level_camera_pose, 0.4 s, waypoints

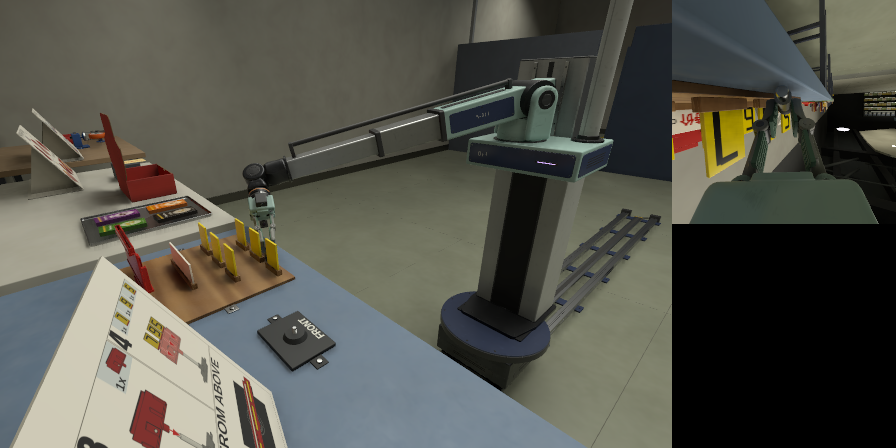R -200 398 855, 23 53 -82, 96 0 28, 17. Camera 419, -1 39 92, 100 3 0
R450600464523553418596500528017

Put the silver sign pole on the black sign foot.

R453584457539572443582500557000
